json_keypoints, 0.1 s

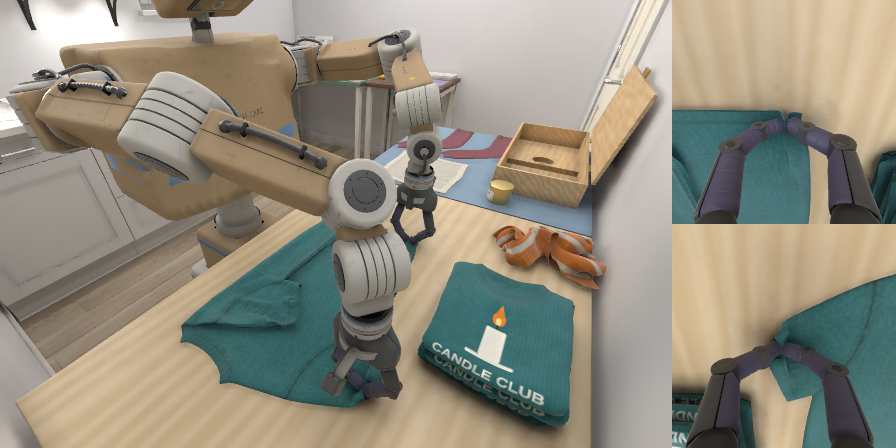R 542 -222 13, 1 0 -100, -100 0 -1, 0, tips 0 -10 142, 0 5 141. L 455 144 14, 0 0 -100, 100 0 0, 1, tips 0 10 143, 0 -7 142. Base. Camera 651 -436 468, -48 67 -57, 82 57 -1
{"right": {"points": [541.3, -221.6, 133.5, 551.9, -221.5, 13.6, 531.9, -221.6, 13.4], "thumb": [0.0, -10.4, 142.2], "index": [0.0, 5.4, 141.0]}, "left": {"points": [455.2, 143.1, 134.1, 465.2, 143.6, 14.1, 444.4, 143.6, 14.2], "thumb": [0.0, 10.3, 142.5], "index": [0.0, -7.1, 142.1]}, "base": [0.0, 0.0, 0.000]}

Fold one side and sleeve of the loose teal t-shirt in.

{"right": {"points": [537.6, -221.2, 131.1, 548.1, -221.2, 11.1, 528.1, -221.2, 11.1], "thumb": [0.0, -0.6, 138.0], "index": [0.0, -7.8, 134.6]}, "left": {"points": [452.5, 143.4, 131.8, 461.9, 143.9, 11.8, 441.9, 143.9, 11.9], "thumb": [0.0, -0.7, 138.5], "index": [0.0, 7.9, 135.1]}, "base": [0.1, 0.0, 0.000]}
